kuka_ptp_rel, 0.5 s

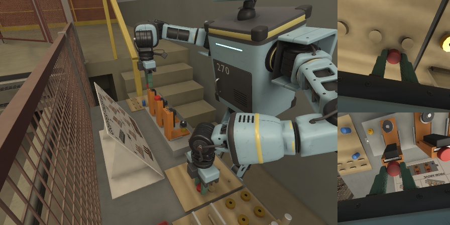R joints 118 38 -96 105 100 -90 67, 453 -162 209, 0 0 -100, 0 100 0, 27. L joints 96 57 -101 102 81 -73 47, 451 325 14, -1 0 -100, 0 100 0, 27. Torso joints 484. Base. Camera 683 643 546, -32 -79 -52, -92 40 -4

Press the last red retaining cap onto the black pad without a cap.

R: PTP_REL {A1 -0.52, A2 -0.10, A3 -0.21, A4 -0.03, A5 -0.52, A6 0.40, A7 0.04}
R: GRIP(0.3)
L: PTP_REL {A1 -0.02, A2 0.02, A3 0.00, A4 -0.03, A5 0.01, A6 0.03, A7 -0.05}
L: GRIP(0.3)
